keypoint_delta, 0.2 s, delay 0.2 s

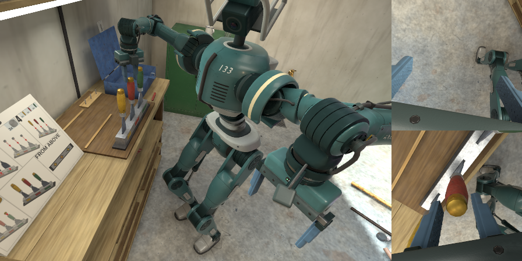R -230 447 900, -1 100 1, 73 0 69, 38. L 204 358 232, 0 100 0, -55 0 83, 110. Base. Camera 1481, 8 61 79, 99 -13 0

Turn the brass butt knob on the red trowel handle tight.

R501498500 B500500500
